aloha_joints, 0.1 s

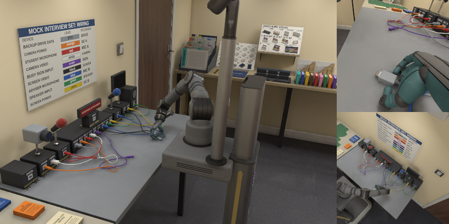R joints 69 70 30 79 0 75 -93, 332 -192 0, -46 30 -84, 54 84 0, 18, tips 13 18 90, 14 61 92, 6 36 62. Torso joints 576. Base. Camera -257 1344 806, 31 -88 -36, -94 -35 4
[1.205, 1.215, 0.526, 1.382, 0.007, 1.301, -1.623, 0.22, 0.013, 0.018, 0.090, 0.014, 0.061, 0.092, 0.006, 0.036, 0.062, 0.576, 0.000, 0.000, 0.000]

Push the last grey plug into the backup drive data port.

[1.204, 1.221, 0.524, 1.380, 0.005, 1.296, -1.625, 0.22, 0.013, 0.018, 0.090, 0.014, 0.061, 0.092, 0.006, 0.036, 0.062, 0.576, 0.000, 0.000, 0.000]
